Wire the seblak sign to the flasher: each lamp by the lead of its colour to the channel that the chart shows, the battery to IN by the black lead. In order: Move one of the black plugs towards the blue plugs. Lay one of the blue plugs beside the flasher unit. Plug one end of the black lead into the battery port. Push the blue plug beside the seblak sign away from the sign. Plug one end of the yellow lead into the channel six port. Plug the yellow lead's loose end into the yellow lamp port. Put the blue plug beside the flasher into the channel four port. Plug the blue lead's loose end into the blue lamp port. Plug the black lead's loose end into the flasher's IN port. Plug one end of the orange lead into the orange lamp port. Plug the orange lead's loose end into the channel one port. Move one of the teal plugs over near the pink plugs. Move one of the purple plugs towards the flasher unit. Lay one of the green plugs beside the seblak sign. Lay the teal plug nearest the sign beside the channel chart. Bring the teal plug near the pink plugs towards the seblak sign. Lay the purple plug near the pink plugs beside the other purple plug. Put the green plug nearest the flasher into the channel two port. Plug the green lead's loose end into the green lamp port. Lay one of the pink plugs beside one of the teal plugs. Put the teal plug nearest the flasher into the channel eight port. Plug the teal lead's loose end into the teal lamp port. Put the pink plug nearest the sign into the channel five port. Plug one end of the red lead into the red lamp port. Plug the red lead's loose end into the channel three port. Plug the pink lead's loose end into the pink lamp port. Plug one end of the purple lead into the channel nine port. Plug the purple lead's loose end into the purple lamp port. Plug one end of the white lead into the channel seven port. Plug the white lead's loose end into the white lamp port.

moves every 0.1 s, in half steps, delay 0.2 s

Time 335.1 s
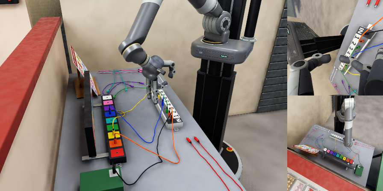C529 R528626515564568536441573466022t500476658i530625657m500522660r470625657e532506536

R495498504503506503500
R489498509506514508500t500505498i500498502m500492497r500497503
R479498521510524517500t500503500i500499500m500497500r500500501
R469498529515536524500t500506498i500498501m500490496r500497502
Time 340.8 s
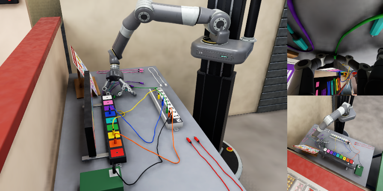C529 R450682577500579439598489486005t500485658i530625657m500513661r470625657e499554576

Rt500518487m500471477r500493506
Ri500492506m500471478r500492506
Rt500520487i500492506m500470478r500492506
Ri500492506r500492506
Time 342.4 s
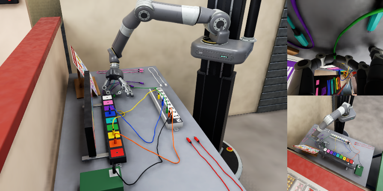C529 R450677577500579439598489486004t500484659i530605671m500512660r470596676e500549575

R500408500i500492504
R500402491505498502500e529418481
R504402479511494506500
R505412458523490512500
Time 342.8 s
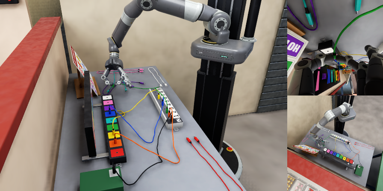C529 R450657576499580440599491486004t500484659i530597675m500512660r470595676e505533572

R508426439536486517500
R509440426539484520500e578414400
R509460422539482518500e577436407
R510472423538480516500
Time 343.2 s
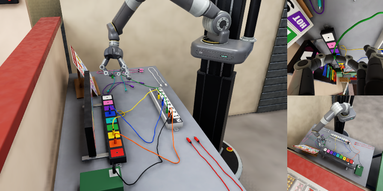C529 R451641564493591459600505495004t500484659i530596676m500512660r470595676e519512553

R509482413537478514500
R511492401537474514500
R512498394537470514500
R513500387537468514500t500521484i500499500m500471480
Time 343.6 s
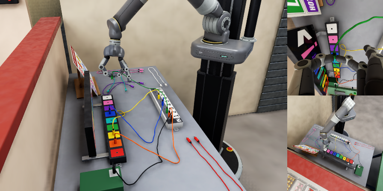C529 R454637546486598484598516515004t500484659i530596676m500512660r470595676e535506532

R513502382535468515500
R514502384536468517500
R513502391536470517500
R514506399537472519500
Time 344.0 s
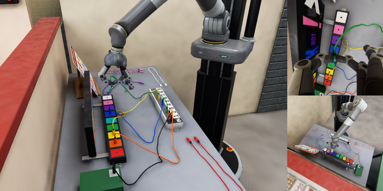C529 R456636522476597506588519543004t500484659i530595676m500512660r470595676e552511510

R513508407543476522500
R514508408546478523500
R512514414544480524500
R508526431543486522500
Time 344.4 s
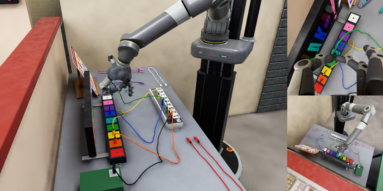C529 R459637501459587529575514565004t500485659i530595676m500512661r470595676e574531488

R507536442542490521500
R507550451537492519500
R506572464528494514500
R503584481519496509500
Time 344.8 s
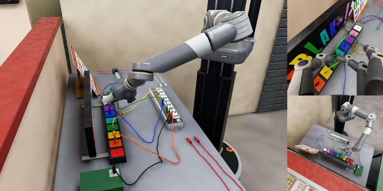C529 R460644487444568548567503574004t500485659i530595676m500513662r470595676e588562479

R499584494t500519485m500469477e498596505
R500568500e501576508
R501544502e503550507
R501524502t500519487m500466473e504526505
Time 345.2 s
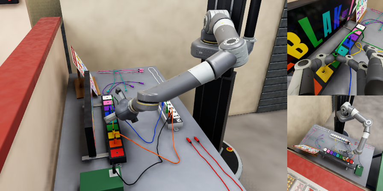C529 R460661485441561553566499575004t500486657i530595676m500513663r470595676e588583480

hold
hold
hold
hold
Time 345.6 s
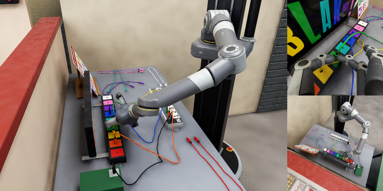C529 R460664485440561552566500575003t500487656i530595676m500514663r470595676e588587480

R494506501507502492500
R489512500516504486500
R487516501519504483500
R490512502517504484500
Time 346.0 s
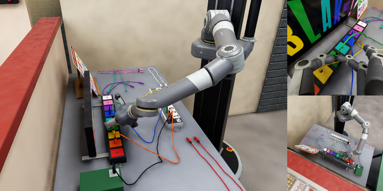C529 R460665485445561557567492574003t500487656i530595676m500514663r470595676e583587481

R495506502509504491500
hold
R498500501500500500500
hold
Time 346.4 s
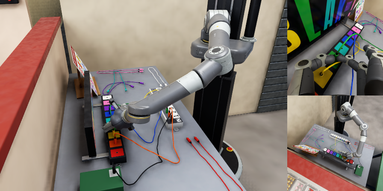C529 R458667485450560563568481571003t500487656i530595676m500514663r470595676e575589482

hold
R501504502
R503506503
R503508501
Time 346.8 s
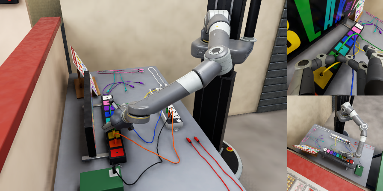C529 R458667485450560563567481571003t500487656i530595676m500514663r470595676e575589483

R500506500
hold
hold
R500500500
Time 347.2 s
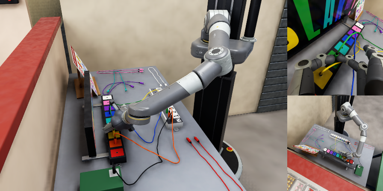C529 R458669486450560563567481571003t500487656i530595676m500514663r470595676e575590483

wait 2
R500502500
R502506499
R502508499
R500506500
R500506500t500516491
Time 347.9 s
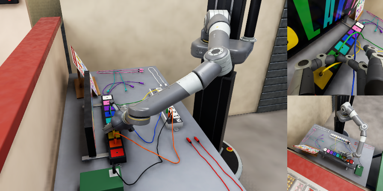C529 R458670486450560563567481571002t500488656i530595676m500514664r470595676e575591483

R500506500t500514493i500499501m500466474r500498501
Rt500509497i500498501m500476483r500497501
Rt500511495i500499501m500474480r500498501
R500500500t500514492m500470476
